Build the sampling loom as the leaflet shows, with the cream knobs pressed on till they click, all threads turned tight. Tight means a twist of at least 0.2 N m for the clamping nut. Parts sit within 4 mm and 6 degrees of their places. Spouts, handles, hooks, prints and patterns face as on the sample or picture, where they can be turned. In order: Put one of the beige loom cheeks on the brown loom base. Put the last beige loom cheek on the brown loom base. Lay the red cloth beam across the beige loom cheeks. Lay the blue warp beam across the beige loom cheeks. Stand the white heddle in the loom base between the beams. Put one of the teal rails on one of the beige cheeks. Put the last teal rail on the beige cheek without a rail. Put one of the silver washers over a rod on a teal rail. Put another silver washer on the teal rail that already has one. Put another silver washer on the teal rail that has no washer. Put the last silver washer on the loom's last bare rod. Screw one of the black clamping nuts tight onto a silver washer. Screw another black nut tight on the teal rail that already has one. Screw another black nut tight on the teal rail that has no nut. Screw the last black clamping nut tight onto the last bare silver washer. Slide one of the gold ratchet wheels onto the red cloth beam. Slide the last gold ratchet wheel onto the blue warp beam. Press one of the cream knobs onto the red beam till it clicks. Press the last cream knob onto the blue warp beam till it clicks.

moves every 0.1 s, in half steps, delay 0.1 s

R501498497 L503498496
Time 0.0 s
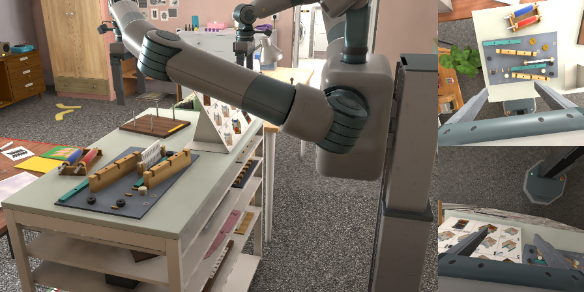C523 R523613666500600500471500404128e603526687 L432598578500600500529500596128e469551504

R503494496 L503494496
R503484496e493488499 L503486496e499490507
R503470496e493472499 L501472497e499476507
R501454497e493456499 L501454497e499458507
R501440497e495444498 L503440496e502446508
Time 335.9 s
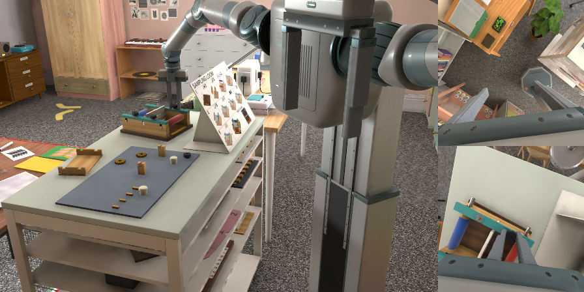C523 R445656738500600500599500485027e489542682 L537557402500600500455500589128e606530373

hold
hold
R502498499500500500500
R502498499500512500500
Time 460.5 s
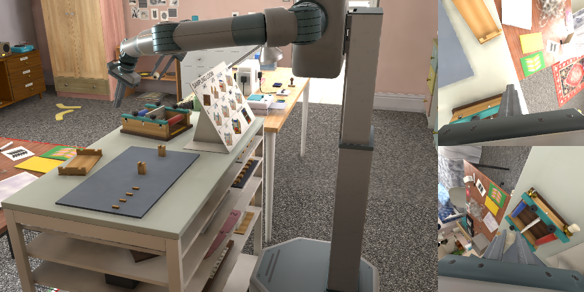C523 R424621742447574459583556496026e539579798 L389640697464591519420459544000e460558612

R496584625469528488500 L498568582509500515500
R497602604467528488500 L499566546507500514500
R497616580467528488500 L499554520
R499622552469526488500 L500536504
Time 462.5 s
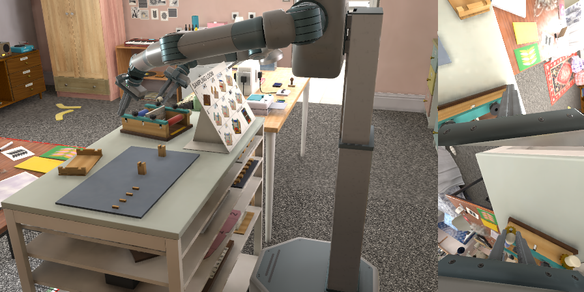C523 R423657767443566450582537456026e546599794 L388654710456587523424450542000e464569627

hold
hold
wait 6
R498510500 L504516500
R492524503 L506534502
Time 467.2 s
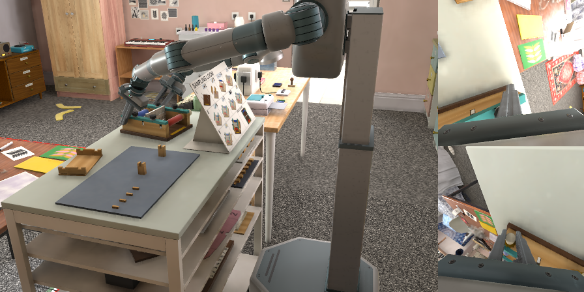C523 R417666764444566451582538457026e538601785 L389665713457587524424450542000e467576632

R506498504
hold
L502496496
hold
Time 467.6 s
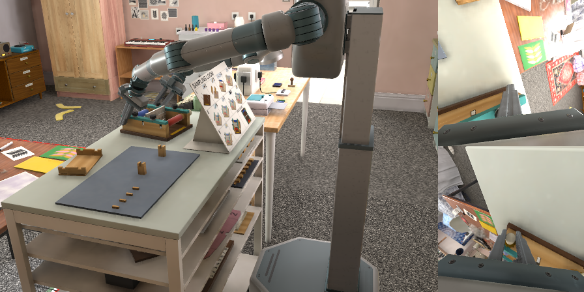C523 R417666764444566450582538457026e538602785 L389665712456587523424450542000e467576632

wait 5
R506496502502500500514
hold
R504496502
L504496498
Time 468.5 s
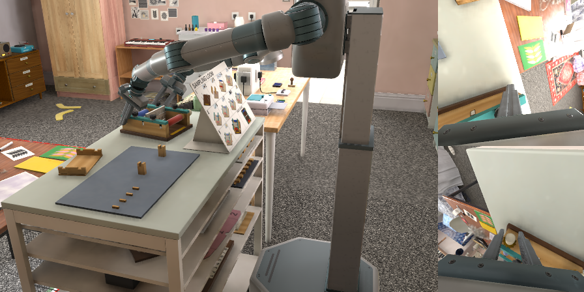C523 R418666765444566451582538457040e539601786 L389665712456587523424450542000e467576632

hold
hold
hold
hold
R512484505 L497492482
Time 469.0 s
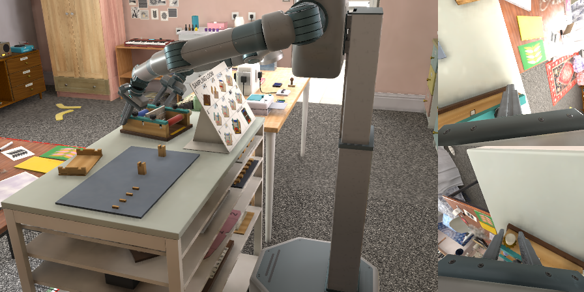C523 R418666765444566451582538457040e539601786 L389665712456587523424450542000e467576632

R523470514 L488484469
R536446530 L483456461
R543424539 L485422463
R541402547 L490392471
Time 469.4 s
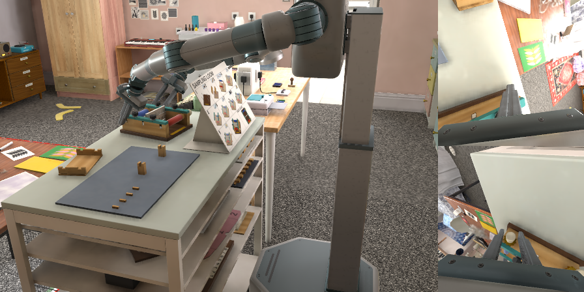C523 R420663767444566451582538457040e542600789 L388664709456587523424450542000e465575629

R537388550500500500540 L492374474502500500540
R533384548498500500540 L495374478502500500540
R529390542498500500540 L495380478500500500540
R522408535498500500514 L495400482500500500540
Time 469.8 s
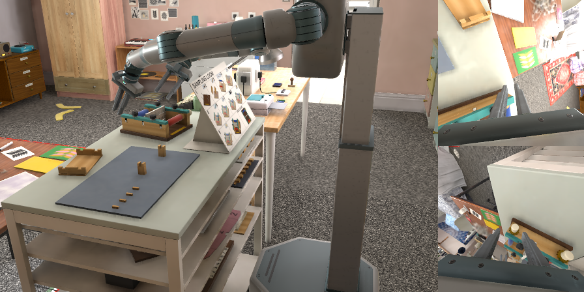C523 R425648775443566451582538457076e549594799 L386647706456586524424450541034e462565621

R518430525 L497422488500500500540e494452494
R511456515 L497452490500500500517e498474498
R508476505 Le500486504
L502490496
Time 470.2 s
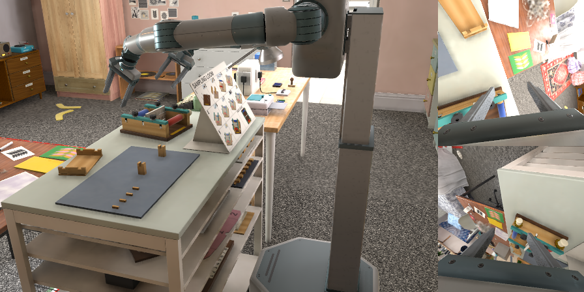C523 R428636780443566451582538456090e552588804 L385634704456586524424450541091e460556617

hold
hold
hold
hold
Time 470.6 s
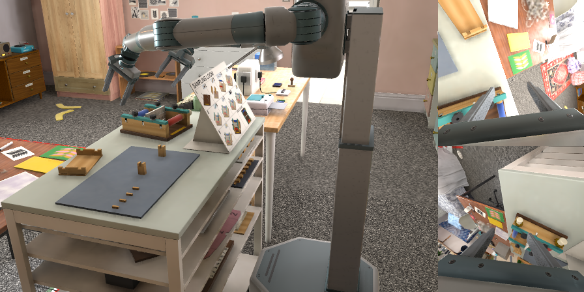C523 R429635780443566451582538456090e553588804 L385633704456587524424450541091e460555617

hold
hold
hold
L502498496
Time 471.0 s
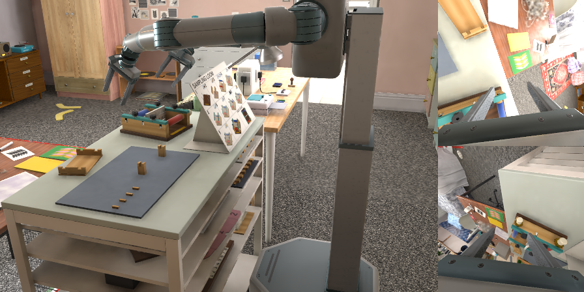C523 R429635781443566451582538456090e553588804 L385633704456587524424450541091e460555617

hold
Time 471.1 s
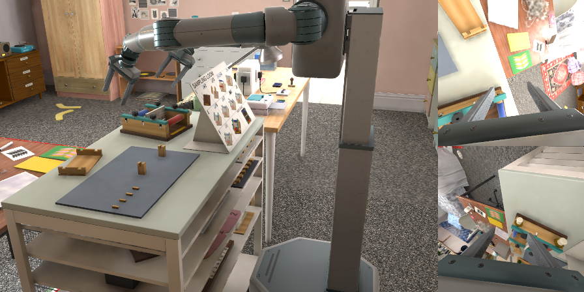C523 R429635781443566451582538456090e553588804 L385633704456587524424450541091e460555617

hold
L502498496
done
